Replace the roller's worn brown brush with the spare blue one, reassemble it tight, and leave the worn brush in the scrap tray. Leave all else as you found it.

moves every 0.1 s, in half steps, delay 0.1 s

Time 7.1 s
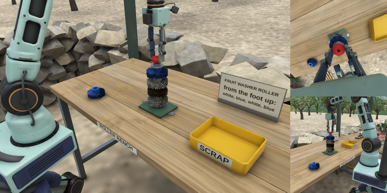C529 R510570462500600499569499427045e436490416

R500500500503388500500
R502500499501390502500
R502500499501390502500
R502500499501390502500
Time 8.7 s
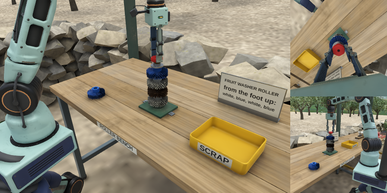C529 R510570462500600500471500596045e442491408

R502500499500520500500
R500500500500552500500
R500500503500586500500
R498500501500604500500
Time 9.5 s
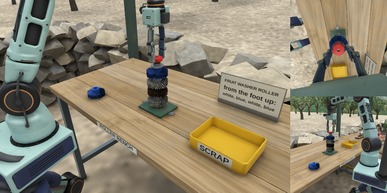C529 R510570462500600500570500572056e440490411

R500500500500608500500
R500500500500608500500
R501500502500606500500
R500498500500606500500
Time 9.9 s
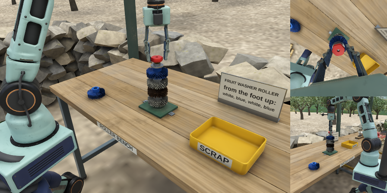C529 R510570462500600500600500500056e438490413

R500500500500606500500
R500500500500606500500
R500500500500606500500
R500500500500606500500
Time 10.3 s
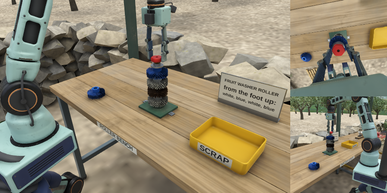C529 R510569462501600500570500428056e437490415

R500500500500606500500
R500500500500608500500
R500500500501606502500
R500500500501606502500
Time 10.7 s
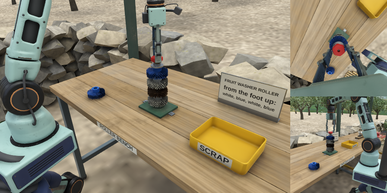C529 R510569462501600500497500400056e435490417

R500500500498606501500
R498500501498606501500
R500500500500606500500
R502500499500604500500
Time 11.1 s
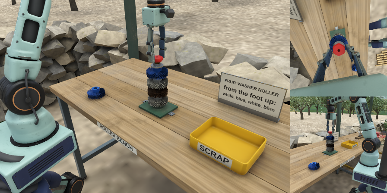C529 R510569462500600500427500432056e434490419

R500500500500608500500
R500502500500606500500
R500502500500598500477
R500500500500556500500
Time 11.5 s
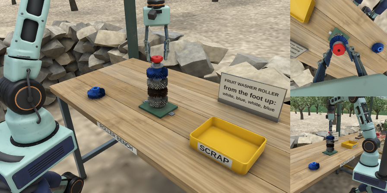C529 R510569462500600500400500504056e433490422

R500500500500506500500
R502500499499452498500
R502500499499412498500
R502500499500396500500
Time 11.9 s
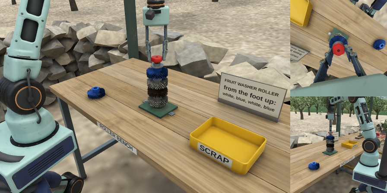C529 R510570462500600500400500496045e432490422

R502500499500394500500
R502500499502394499500
R502500499502392499500
R503500500502394499500
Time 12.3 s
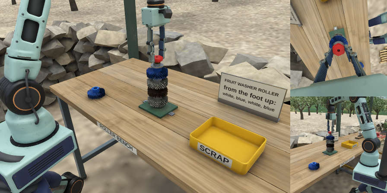C529 R510569462500600500433500425045e434490420

R503498500502394499500
R503498500502392499500
R503498500502394499500e509498481
R503498500503394500500
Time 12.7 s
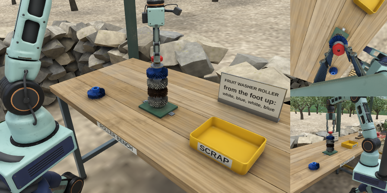C529 R510569462500600499507499400045e435490418

R503498500503394500500
R503498500503392500500
R503498500503394500500
R503498500503396500500
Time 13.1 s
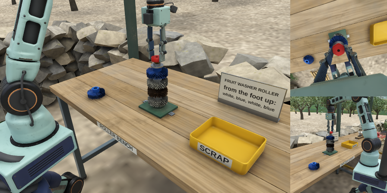C529 R510569462501600499576499435045e437490415

R503498500501392502500
R503498500501392502500
R503498500501394502500
R503498500501392502500
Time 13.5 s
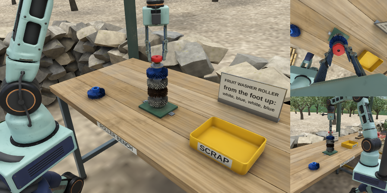C529 R510569462501600499600499509045e438490413

R503498500501394502500
R501498502501394502500
R501498502501394502500
R501498502500394500500
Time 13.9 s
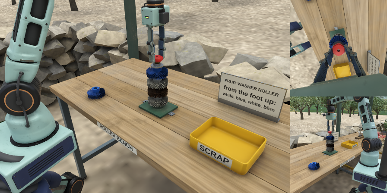C529 R510569462501600500563500578045e439490411

R501498502500394500500
R502498499500394500500
R502498499500402500500
R502498499500438500500
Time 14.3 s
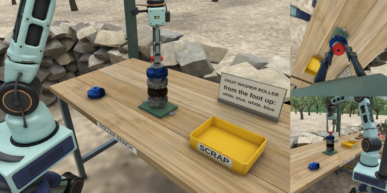C529 R510569462500600500490500599045e441490409

hold
R500498500500496500500
hold
R502498499500502500512
R502498499500506500500
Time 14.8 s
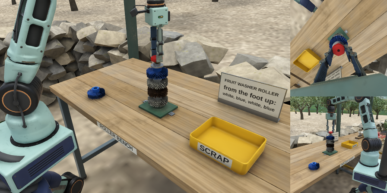C529 R510569462500600500471500596045e441490408

R500500500500518500500
R498502501498552501500
R498500501498588501500
R500500500500604500500
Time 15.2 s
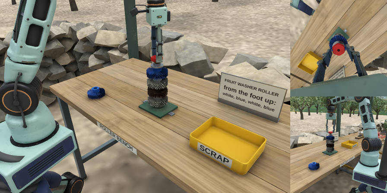C529 R510569462500600500489500599057e441490409

R500500500500608500500
R500500500500608500500
R500500500500606500500
R500500500500608500500
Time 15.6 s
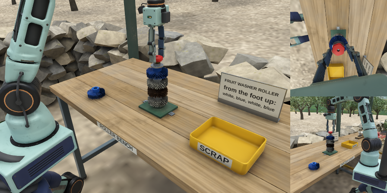C529 R510569462500600500563500578057e439490411

R500500500500608500500
R500500500500608500500
R500500500500608500500
R500500500500608500500
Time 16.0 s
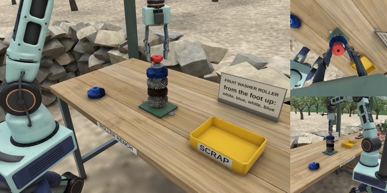C529 R510569462500600500600499508057e438490413

R500500500500606500500
R500500500500608500500
R500500500501606502500
R500500500501606502500
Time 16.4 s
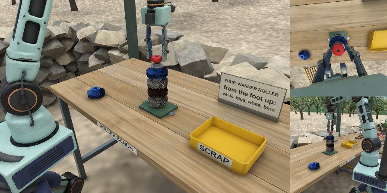C529 R510569462501600500575499433057e436490415

R500500500498608501500
R500500500498606501500
R500500500500608500500
R500500500500608500500
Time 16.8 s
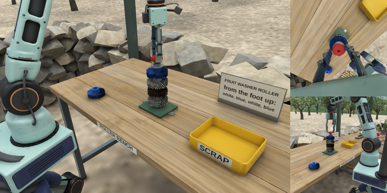C529 R510569462500600500505500400057e435490417

R498500501500606500500
R500500500500606500500
R500500500500608500500
R500500500500608500500e498502504
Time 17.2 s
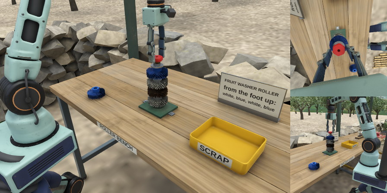C529 R510569462500600500431500428057e434490419

R500500500500606500500
R502500499500606500500
R498500501500598500477
R500500500500558500500
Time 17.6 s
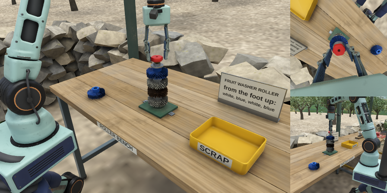C529 R510569462500600500400500499057e433490421

R500500500500506500500
R502500499500452500500
R503500500500412500500
R503500500500396500500
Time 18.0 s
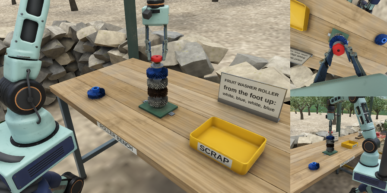C529 R510569462500600500400500509045e433490421

R503500500500392500500
R503500500500392500500
R503500500500392500500
R503500500502392499500
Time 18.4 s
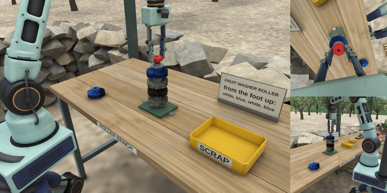C529 R510569462500600500423500436045e434490419

R503500500502390499500
R503500500500390500500
R503500500502390499500
R503500500502392499500
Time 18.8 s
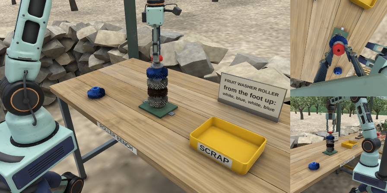C529 R510569462500600500494500400045e435490417

R503500500502392499500
R503500500502392499500
R503500500502392499500
R503500500503390500500
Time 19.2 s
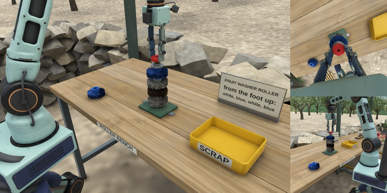C529 R510569462500600499567499426045e436490415

R503500500503392500500
R503500500503392500500
R503500500501392502500
R503500500501390502500
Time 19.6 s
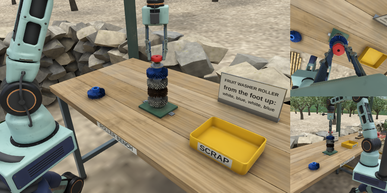C529 R510569462501600499600499496045e438490413

R503500500501392502500
R503500500501390502500
R503500500501392502500
R503500500501392502500
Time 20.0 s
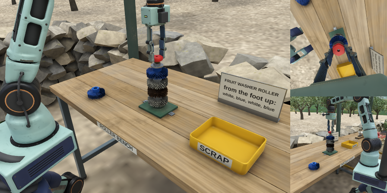C529 R510569462501600500572500570045e439490411

R503500500501392502500
R502500499500390500500
R502500499500398500500
R502500499500436500500
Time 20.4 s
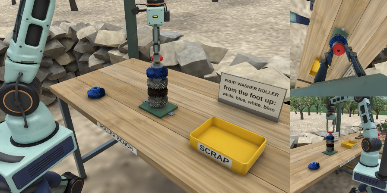C529 R510569462501600500499500600045e440490409

R502500499500478500500
hold
hold
R502500499500506500512
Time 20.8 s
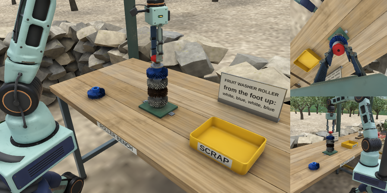C529 R510569462500600500471500596045e441491408

R502500499500518500500
R502500499500554500500
R502500499500590500500
R502500499500606500500
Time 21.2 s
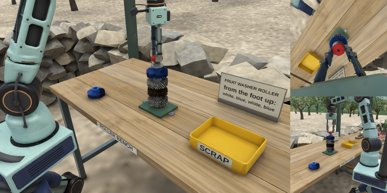C529 R510569462501600500489500599045e441490409

R502500499500608500500
R500500503501608502500
R500500503501608502500
R500500500498608501500
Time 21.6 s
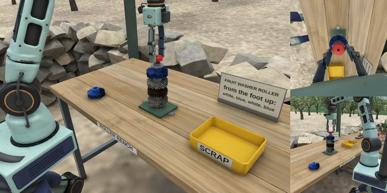C529 R510569462500600500563499577057e439490411

R498500501498608501500
R498500501500608500500
R500500500500608500500
R499500498500606500500
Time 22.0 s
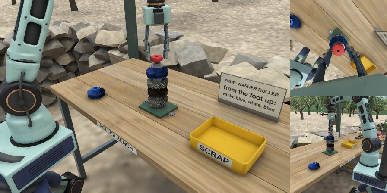C529 R510569462500600500600500507057e438490413

R500500500500606500500e500498503
R500500500500608500500
R502500499500608500500
R500500500500606500500
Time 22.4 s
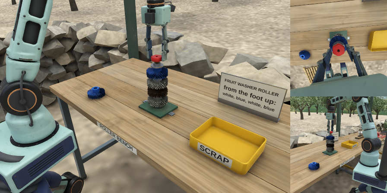C529 R510569462501600500574500433057e437490414

R500500500500608500500
R500500500501608502500
R500500500501608502500
R500500500498606501500
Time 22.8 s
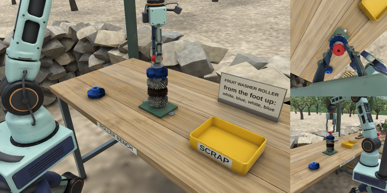C529 R510569462500600500503500400057e435490416

R500500500498606501500
R501500502500606500500
R500500500500608500500
R500500500500608500500
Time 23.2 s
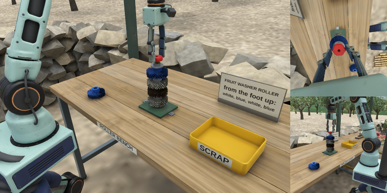C529 R510569462500600500431500428057e434490419

R500500500500606500500
R500500500500608500500
R500502500498600501477
R500502500500556500500
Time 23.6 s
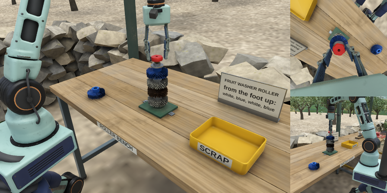C529 R510569462500600500400500500057e433490421

R500500500500506500500
R502500499500452500500
R502498499499412498500
R502498499500394500500
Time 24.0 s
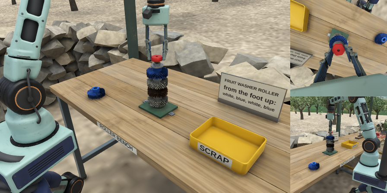C529 R510569462500600500401500510046e433490422

R502498499500390500500
R503498498502392499500
R503498498502392499500
R503498498502390499500
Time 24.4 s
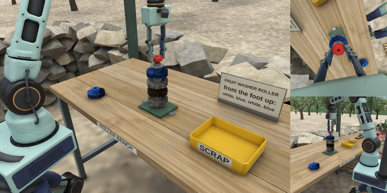C529 R510569462500600500423500436046e434490420

R504498499502392499500
R504498499502394499500
R504498499502394499500
R504498499502392499500
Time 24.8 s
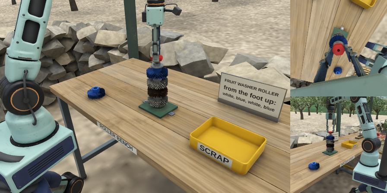C529 R510569462499600500493499400046e435490418

R504498499503392498500
R503498500503392498500
R504498502502392499500
R504498502503390500500
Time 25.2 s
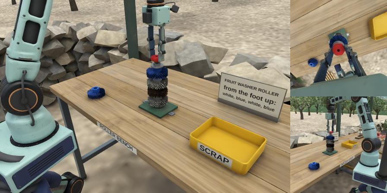C529 R510569462500600499566499425046e436490415

R504498502503392500500
R504498502503392500500
R502498503503392500500
R501498502503392500500
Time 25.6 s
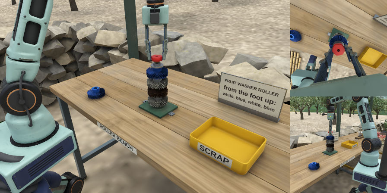C529 R510569462501600499600499497046e437490413

R501498502501392502500
R501498502501392502500
R501498502501390502500
R501498502500392500500
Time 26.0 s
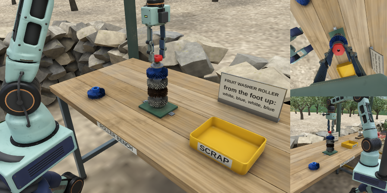C529 R510569462501600500572500570046e439490411

R501498502500390500500
R500498500500392500500e514504485
R500498500500400500500
R500498500500436500500
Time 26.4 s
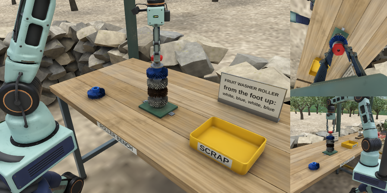C529 R510569462500600500499500600046e441490409

hold
hold
hold
R500498500500506500511
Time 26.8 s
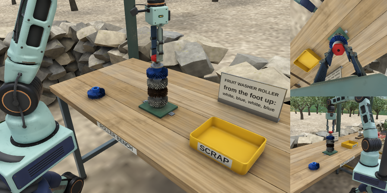C529 R510569462500600500471500596046e442491408

R500498500500518500500
R499500498500554500500
R500502500500590500500
R500500500498606501500
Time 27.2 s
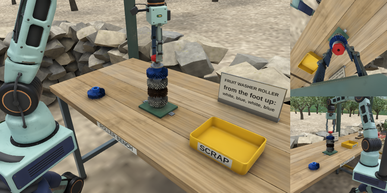C529 R510568462500600500490500600057e441490408

R498500501498610501500
R500500500500608500500
R500500500500608500500
R500500500500610500500
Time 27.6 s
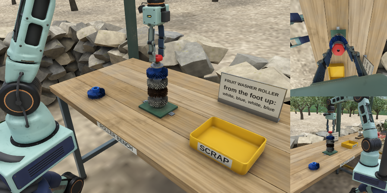C529 R510568462500600500564500576057e440490411

R500500500500612500500
R500500500500610500500
R500500500500608500500
R500500500500610500500
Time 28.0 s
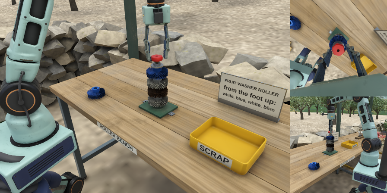C529 R510568462500600500600500505057e438490413

R500500500500610500500
R500500500501610502500
R500500500501610502500
R500500500498608501500
